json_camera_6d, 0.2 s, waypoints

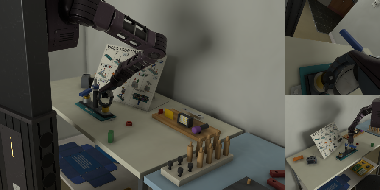R -178 44 1533, -2 94 33, -98 -8 17, 21, tips 11 22 104, 20 56 105, 5 56 104, -9 33 53, -18 33 47. Base. Camera 636, 3 -94 -34
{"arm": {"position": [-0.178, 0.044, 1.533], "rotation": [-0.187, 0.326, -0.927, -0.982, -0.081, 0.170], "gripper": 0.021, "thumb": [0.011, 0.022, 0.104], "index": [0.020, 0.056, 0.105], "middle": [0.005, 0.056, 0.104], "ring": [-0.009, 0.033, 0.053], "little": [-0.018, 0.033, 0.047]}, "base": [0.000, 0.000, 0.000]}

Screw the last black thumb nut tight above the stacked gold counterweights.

{"arm": {"position": [-0.181, 0.044, 1.532], "rotation": [-0.552, 0.264, -0.791, -0.833, -0.209, 0.512], "gripper": 0.007, "thumb": [0.014, 0.034, 0.101], "index": [0.019, 0.049, 0.103], "middle": [0.005, 0.051, 0.103], "ring": [-0.009, 0.033, 0.051], "little": [-0.018, 0.033, 0.045]}, "base": [0.000, 0.000, 0.000]}
